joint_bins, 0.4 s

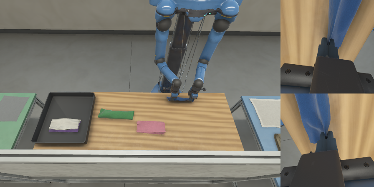R joints -22 -1 106 -1 -102 -69, 415 -88 60, 6 0 -100, 100 0 6, 4. L joints -22 0 106 -1 -102 -68, 418 85 62, 6 0 -100, -100 0 -6, 4. Torso joints 786. Base. Camera 1140 -386 1278, -54 0 -84, -1 100 1

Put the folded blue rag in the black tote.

119 113 171 113 132 132 4 118 115 169 113 130 134 5 128 128 128 128
